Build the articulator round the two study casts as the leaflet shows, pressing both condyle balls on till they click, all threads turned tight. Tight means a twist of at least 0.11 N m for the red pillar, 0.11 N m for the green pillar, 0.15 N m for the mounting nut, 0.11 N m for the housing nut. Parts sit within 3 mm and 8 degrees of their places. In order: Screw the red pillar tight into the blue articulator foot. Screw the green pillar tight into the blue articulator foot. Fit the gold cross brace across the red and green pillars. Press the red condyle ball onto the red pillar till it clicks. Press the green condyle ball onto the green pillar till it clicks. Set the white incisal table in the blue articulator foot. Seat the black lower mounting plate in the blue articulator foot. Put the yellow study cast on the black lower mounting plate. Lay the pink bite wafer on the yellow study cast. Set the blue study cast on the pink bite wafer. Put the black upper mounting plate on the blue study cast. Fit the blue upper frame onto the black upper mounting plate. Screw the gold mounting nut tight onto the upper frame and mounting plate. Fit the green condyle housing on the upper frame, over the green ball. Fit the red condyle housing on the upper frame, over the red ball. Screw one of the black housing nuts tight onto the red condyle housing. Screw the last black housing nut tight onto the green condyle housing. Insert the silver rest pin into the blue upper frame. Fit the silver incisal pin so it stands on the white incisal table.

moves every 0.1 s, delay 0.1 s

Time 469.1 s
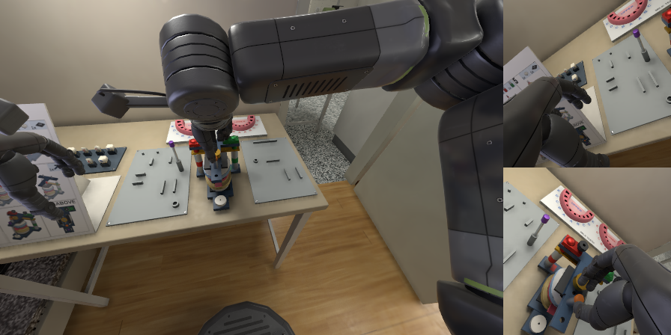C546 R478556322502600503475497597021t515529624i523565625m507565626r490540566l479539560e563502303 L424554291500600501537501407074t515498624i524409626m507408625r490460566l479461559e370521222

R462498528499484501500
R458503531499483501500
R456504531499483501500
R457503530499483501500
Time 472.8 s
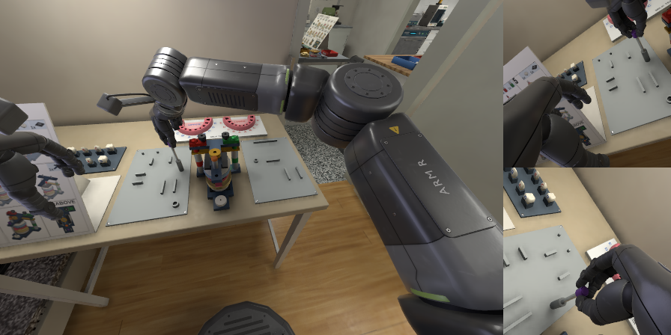C546 R445571345500600500433500574003t515537624i524559625m506552624r490540560l479539554e539524311 L424554291500600501537501407074t515498624i524409626m507408625r490460566l479461559e371521222

R501487499
R501476499e498487495
R502468499t501510497r499501498l500501498
R506460496500496500500
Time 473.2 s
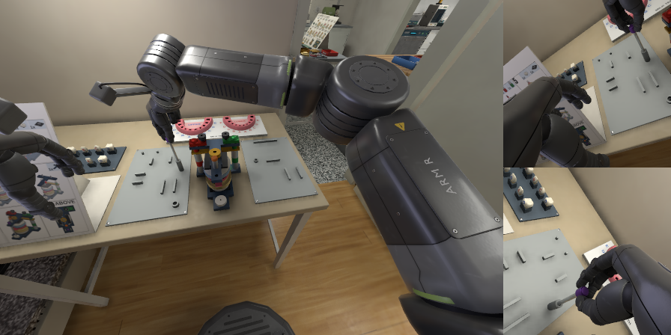C546 R445567345500600500433500574003t515537624i524559625m506553624r490541558l479540553e539522310 L424554290500600500537500407074t515498624i524409626m507408625r490460566l479461559e371521221

R511455491500489500500
R520456484500483500500r500502499l500501499
R528462477500481500500
R534468472500481500500i498491497e536490500
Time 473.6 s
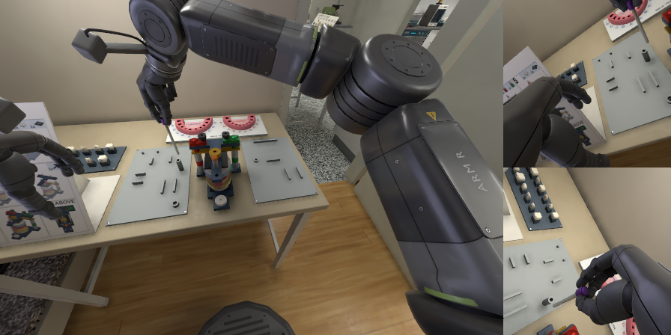C546 R450549341500600500422500563003t515538624i524559625m506553624r490542556l478542551e543516309 L424554290500600501537501407074t515498624i524409626m507408625r490460566l479461559e371521222

R536472469500481500500t501512496i498490497m500498500
R536473468499481500500t501514495i498489496m500497499
R537474468499481500500
R537474468499481500500t502515494i498488495m500496498
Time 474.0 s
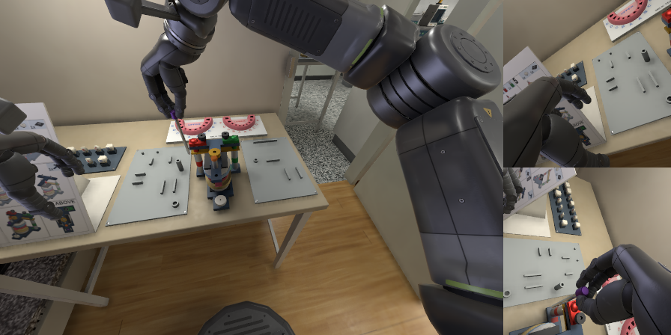C546 R463538330500600500409500541003t515538624i524559625m506552625r490543556l478542551e558513309 L424554291500600501537501407074t515498624i524409626m507408625r490460566l479461559e371521222

R537475469500481499500t502515495
R535480470499482499500e527499495
R532489472499484500500e525504497
R526501478499486500500i497487496m500499500e522509499
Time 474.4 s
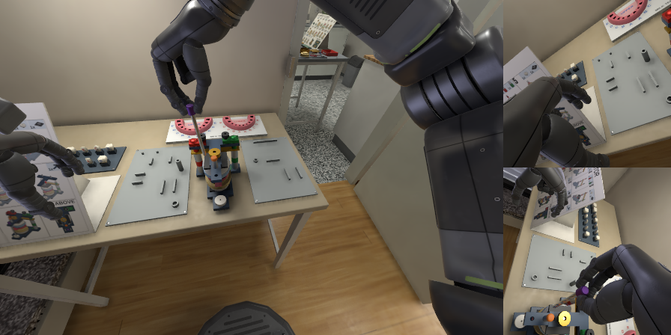C546 R477529318500600500402500518001t514539624i525559625m506551624r490543556l478542551e570513308 L424554291500600501537500407074t515498624i524409626m507408625r490460566l479461559e370521221

R516514487499490500500
R507521495499494499500
R502520498t503509497i497489496m501500500
R501513499
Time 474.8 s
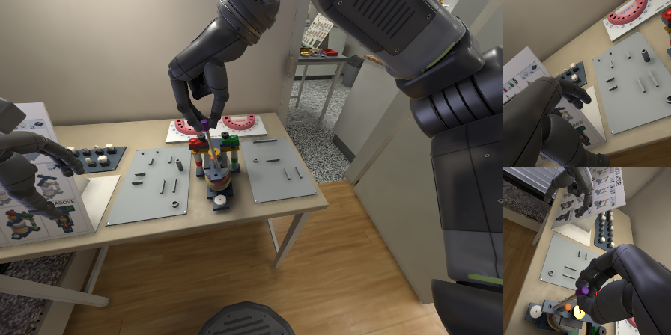C546 R482535314500600500400500505001t514539624i525559626m506552625r490543556l478542551e576518308 L424554291500600500537500407074t515498624i524409626m507408625r490460566l479461559e370521221

hold
Rm500501501
R501499499
hold
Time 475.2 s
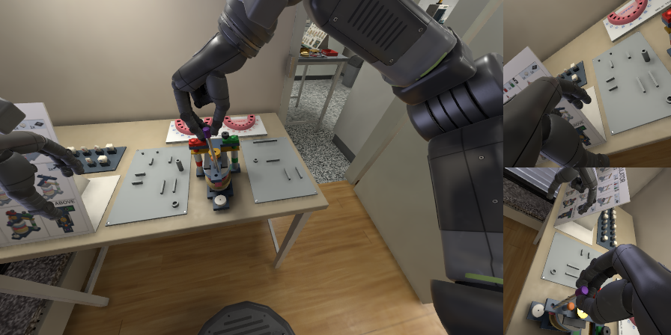C546 R482537314501600499400501505002t515538624i524559626m506552625r490543556l478542551e577519309 L424554291500600501537501407074t515498624i524409626m507408625r490460566l479461559e370521221

R501499499500500501500
R503499501498500504500
R505500503496500507500
R505500503496500506500
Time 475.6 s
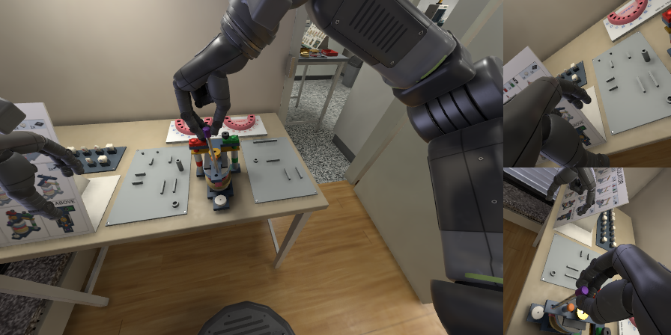C546 R482537314499600499400499505002t515538624i524559626m506552625r490543556l478542551e578520309 L424554291500600501537501407074t515498624i524409626m507408625r490460566l479461559e371521221

hold
hold
hold
hold
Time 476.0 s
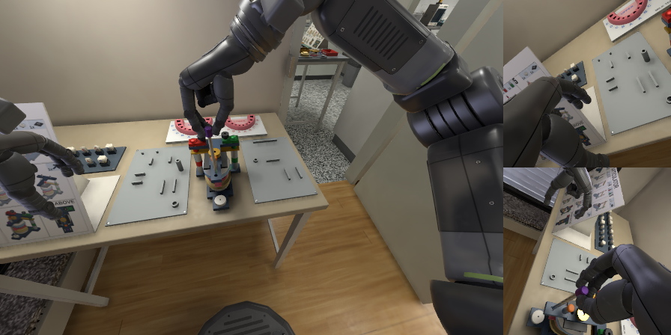C546 R483538315494600495400494505002t515538624i524559626m506552625r490543556l478542551e580523309 L424554291500600501537501407074t515498624i524409626m507408625r490460566l479461559e370521221

hold
R502500498501500501500
R502501497502500502500
R502503498
R502504499
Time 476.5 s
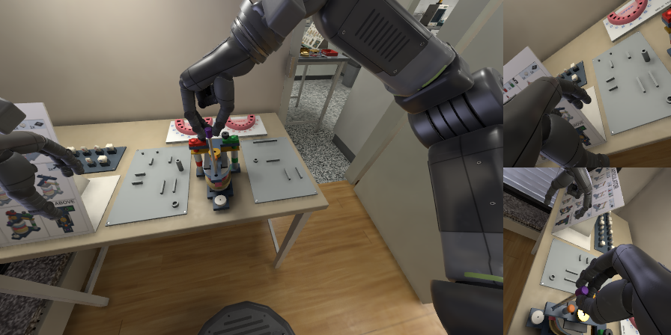C546 R483538314492600496400493505002t515538624i524559626m506552625r490543556l478542551e581524309 L424554291500600501537501407074t515498624i524409626m507408625r490460566l479461559e370521221

R501505499
R501505499
R501505499
R501505499
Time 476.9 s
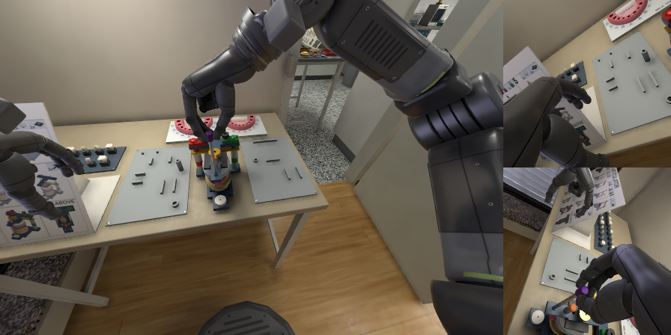C546 R483540314492600497400492505002t515538624i524559626m506552625r490543556l478542551e582525309 L424554291500600501537501407074t515498624i524409626m507408625r490460566l479461559e370521221

R501503499
hold
hold
hold
hold
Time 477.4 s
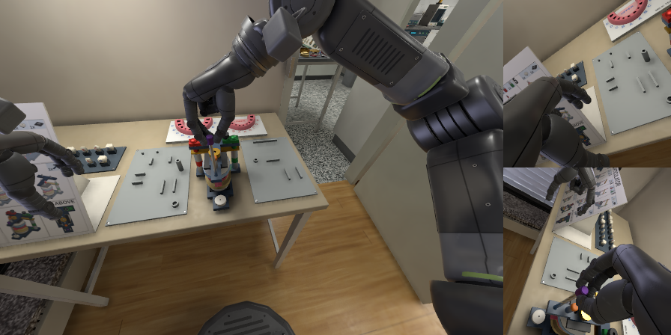C546 R483542314492600497400492505002t515538624i524559626m506552625r490543556l478542551e582526309 L424554291500600501537501407074t515498624i524409626m507408625r490460566l479461559e370521221

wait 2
Rt503509497m500501500
hold
R501500499
R501506499
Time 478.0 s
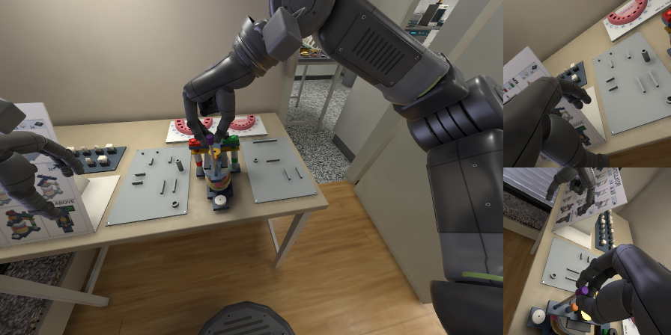C546 R483542314492600497400492505002t515538624i524559626m506552625r490543556l478542551e582526309 L424554291500600501537501407074t515498624i524409626m507408625r490460566l479461559e370521221

R501514499
R501520499
R501523499e506509500
R502524499
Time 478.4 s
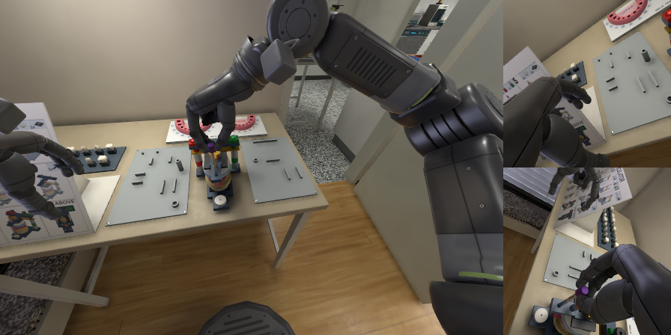C546 R483548314492600497400492505002t515538624i524559626m506552625r490543556l478542551e583528310 L424554291500600501537501407074t515498624i524409626m507408625r490460566l479461559e370521221

R501523499
R501523499
R501522499
R501518499
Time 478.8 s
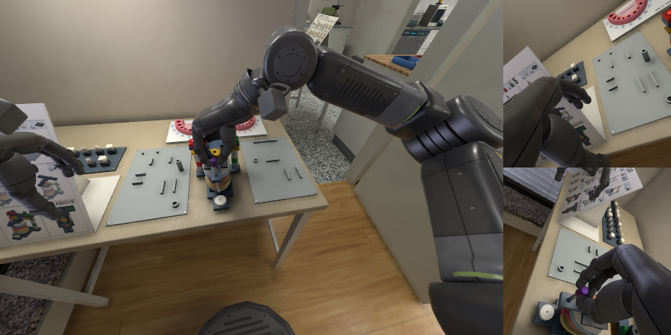C546 R483558314492600497400492505002t515538624i524559626m506552625r490543556l478542551e585533310 L424554291500600501537501407074t515498624i524409626m507408625r490460566l479461559e370521222

R501514499
R501507499
hold
hold
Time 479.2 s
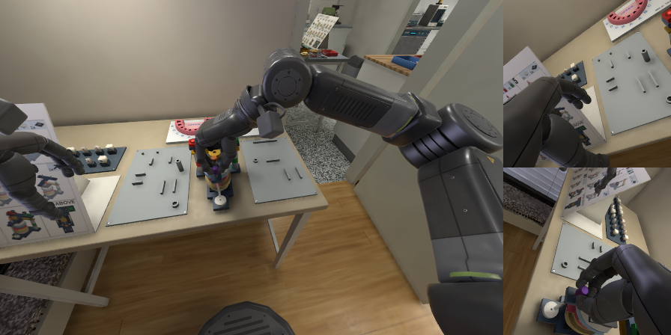C546 R483563314492600497400492505002t515538624i524559626m506552625r490543556l478542551e586536310 L424554291500600500537500407074t515498624i524409626m507408625r490460566l479461559e370521221

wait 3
R501499499
R501501500499500500500
R500504500497500499500
R500506500497500499500
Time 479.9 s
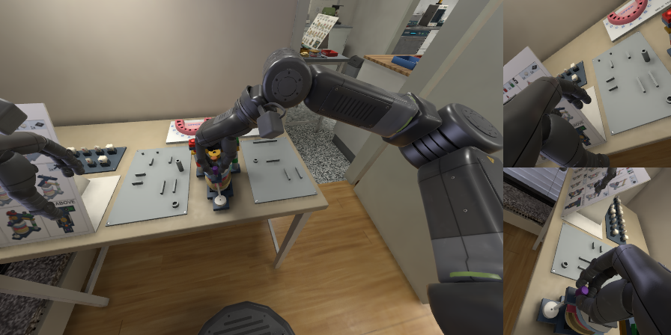C546 R483563314492600496400492505002t515538624i524559626m506552625r490543556l478542551e586536310 L424554291500600501537501407074t515498624i524409626m507408625r490460566l479461559e370521222

R500506500498500499500
R501504500
R501502499
hold
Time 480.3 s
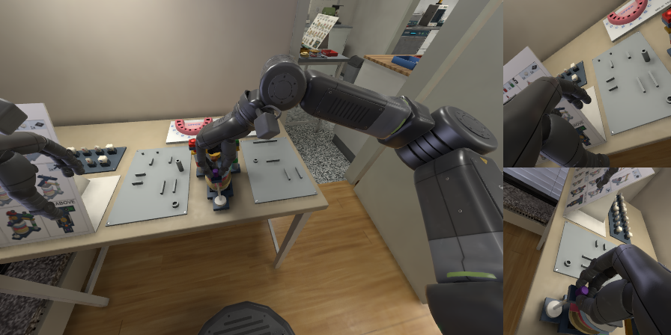C546 R483566315493600493400494506002t515538624i524559626m506552625r490543556l478542551e585538310 L424554291500600501537501407074t515498624i524409626m507408625r490460566l479461559e370521221

hold
R501499500t504510497i497488495m501500500
hold
hold
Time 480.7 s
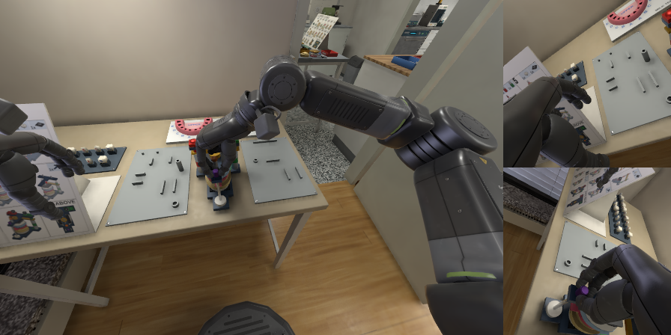C546 R483566315493600493400494506002t515538624i524559626m506551624r490543556l478542551e585538311 L424554291500600501537501407074t515498624i524409626m507408625r490460566l479461559e370521222

Rm500502501
hold
hold
Rt501509497i498489496
R501499499
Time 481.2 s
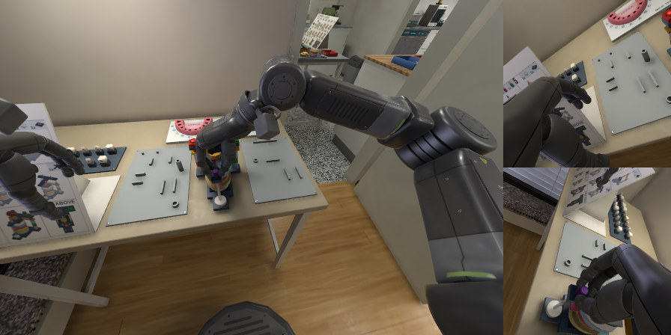C546 R483566315493600493400494505002t516538624i524560626m506551624r490543556l478542551e585538311 L424554291500600501537501407074t515498624i524409626m507408625r490460566l479461559e370521222

hold
hold
hold
hold
hold
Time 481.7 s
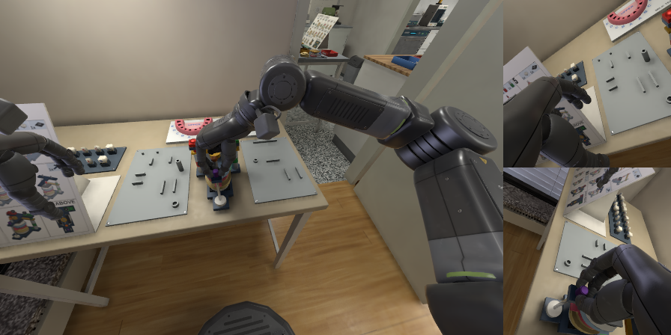C546 R483566315493600493400494505002t516538624i524560626m506551624r490543556l478542551e585538311 L424554291500600501537501407074t515498624i524409626m507408625r490460566l479461559e370521222

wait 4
Rt501505499i498493498m500501501
Rt500501500i500499500m500501500
Rt500499500i500501500
Rt500498500i500501500m500502500
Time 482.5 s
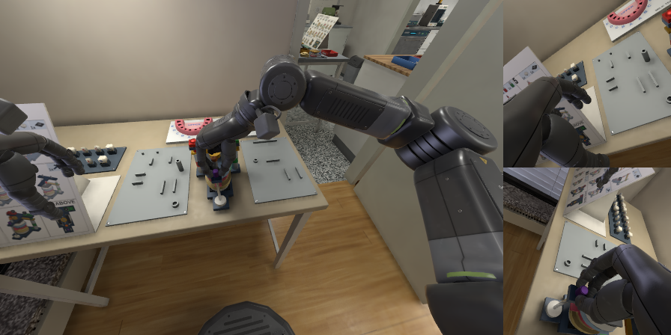C546 R483565315493600493400494506003t515537624i524561626m506551624r490543556l478542551e585538311 L424554291500600501537501407074t515498624i524409626m507408625r490460566l479461559e370521222

Ri500502499m500503500
Rt500497500i500502500m500504501
Rt500494500i500505500m500511501r500499502l500499502
Rt500495500i499504500m500511501r500499504l500499503
Rt500496500i499501499m500508500r500497505l501498506
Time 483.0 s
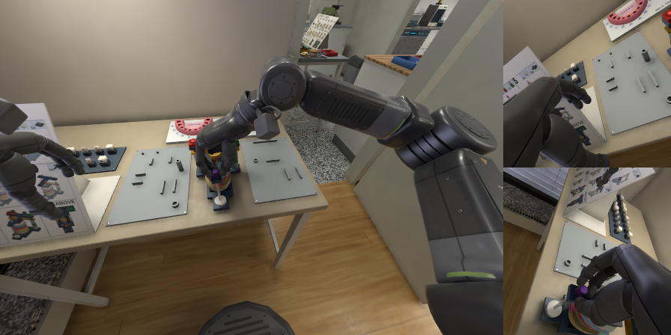C546 R483566315493600493400494506011t515534624i525564626m506556625r490543556l478542551e585538311 L424554291500600501537501407074t515498624i524409626m507408625r490460566l479461559e370521221

Ri499498499r500499506l500499504
hold
Rr500500504l500500502
Rr500500502
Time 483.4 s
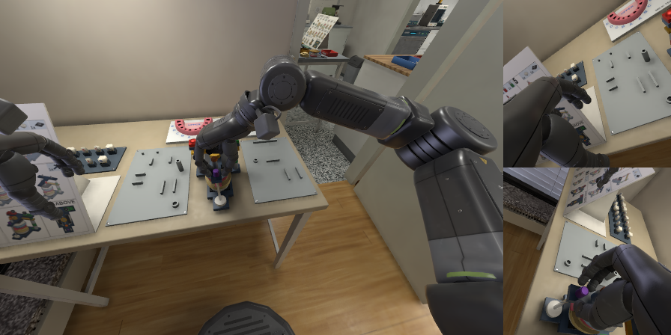C546 R483566315493600493400494505019t515530624i523565625m506564625r490541563l478540556e585538311 L424554291500600501537501407074t515498624i524409626m507408625r490460566l479461559e370521221

Rr500500502
Rl501500501
Rr500500501
Rl500500501
hold
Rl500499501
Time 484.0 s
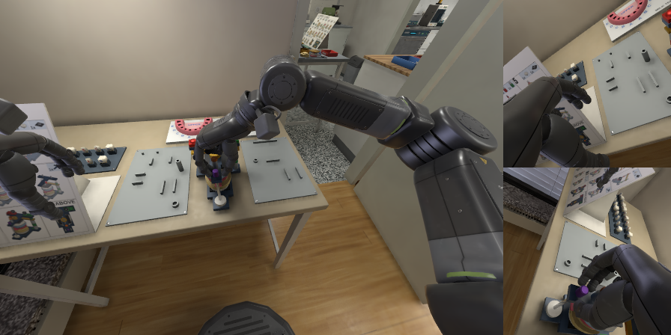C546 R483566315493600493400494505019t515530624i523564625m506564625r490541566l479540558e585538311 L424554291500600501537501407074t515498624i524409626m507408625r490460566l479461559e370521221

R501492499
R502483499
R507474500501503500500
R516470500501506499500
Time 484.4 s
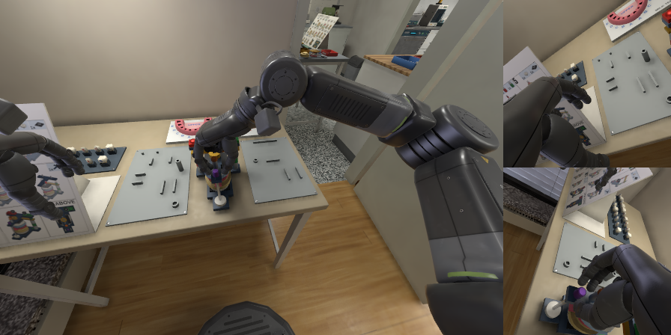C546 R483563315493600493400494505019t515530624i523564625m506564625r490540566l478539559e585537310 L424554291500600500537501407074t515498624i524409626m507408625r490460566l479461559e370521221

R531473502501511499500
R545481503501514498500
R554489504502515498500e542494475
R556491505502515498500e544496471
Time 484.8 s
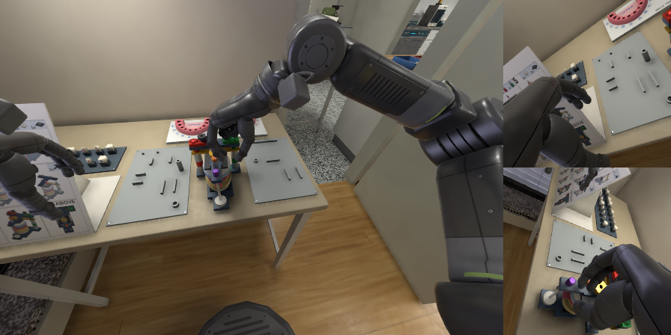C546 R494553316494600496402495518019t515530624i523564625m506564625r490540566l478539559e594532306 L424554291500600501537501407074t515498624i524409626m507408625r490460566l479461559e371521222

R556492505501515497500
R555491505501515497500
R551491504501514497500
R547492504501513497500
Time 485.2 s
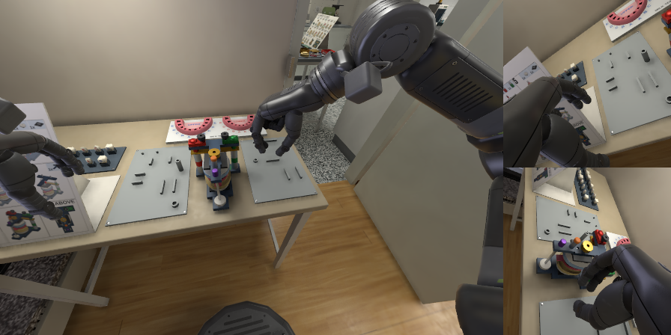C546 R515550318496600499408497538019t515530624i523564625m506564625r490540566l478539559e610532294 L424554291500600501537501407074t515498624i524409626m507408625r490460566l479461559e370521222

R540493503500511497500
R532495502500509498500
R520496501500506499500
hold
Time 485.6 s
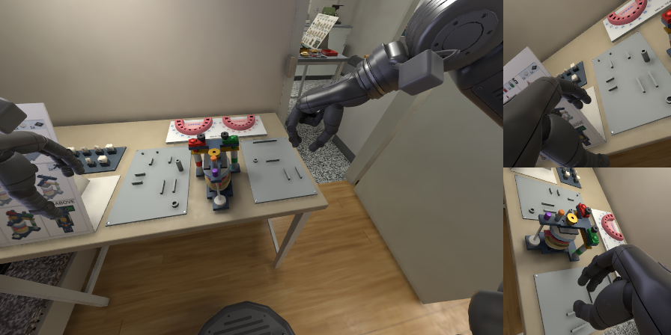C546 R531548320499600500415499552019t515530624i523564625m506564625r490540566l478539559e619534286 L424554291500600501537501407074t515498624i524409626m507408625r490460566l479461559e370521222

hold
hold
hold
hold
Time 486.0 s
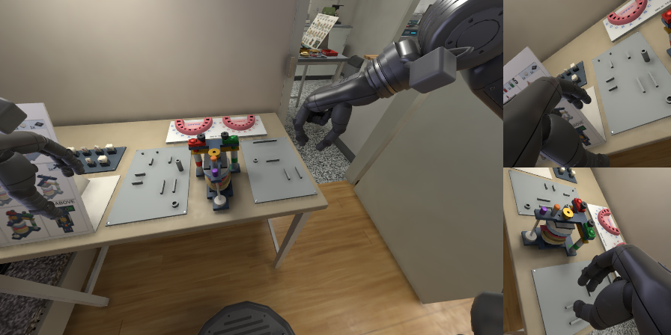C546 R533547320500600500416500554019t515530624i523564625m506564625r490540566l478539559e620534284 L424554291500600501537501407074t515498624i524409626m507408625r490460566l479461559e370521222

hold
R499499499
hold
hold
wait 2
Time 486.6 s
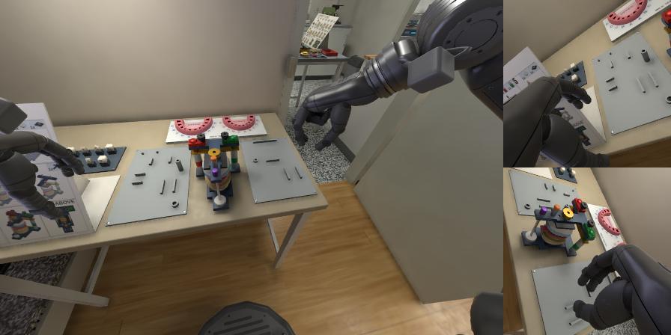C546 R533547320500600500416500554019t515530624i523564625m506564625r490540566l478539559e620534285 L424554291500600501537501407074t515498624i524409626m507408625r490460566l479461559e370521222

hold
hold
hold
hold
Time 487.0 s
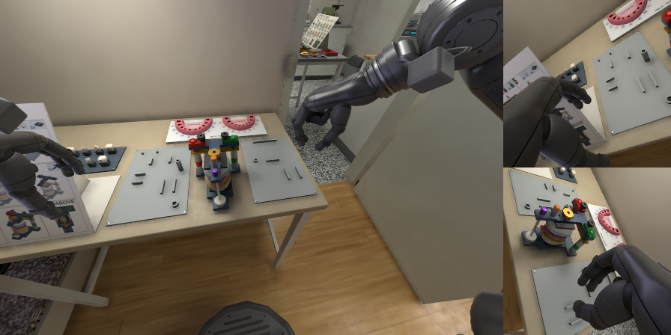C546 R533547320500600500416500554019t515530624i523564625m506564625r490540566l478539559e620534285 L424554291500600501537501407074t515498624i524409626m507408625r490460566l479461559e370521222

hold
hold
hold
hold
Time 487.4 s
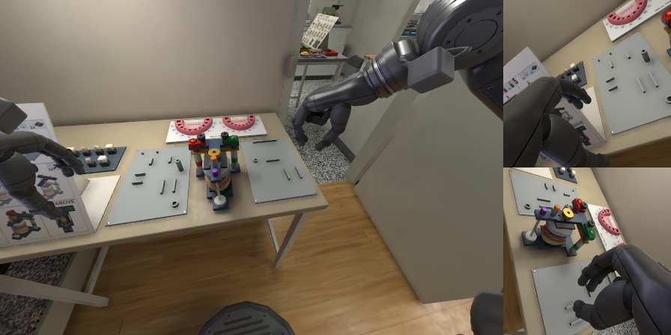C546 R533547320500600500416500554019t515530624i523564625m506564625r490540566l478539559e620534285 L424554291500600501537501407074t515498624i524409626m507408625r490460566l479461559e370521222

done
